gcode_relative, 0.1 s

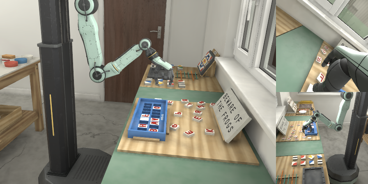R 547 47 135, 0 0 -100, 100 -4 0, 40, tips 19 15 148, 19 97 150, 8 52 89, -14 49 79. Base. Camera 599 -1521 614, -13 93 -33, 99 15 3

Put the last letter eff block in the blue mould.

G91 G1 X9.7 Y-11.8 Z-15.5 A0.0 B-0.1 C-3.4 S40.5
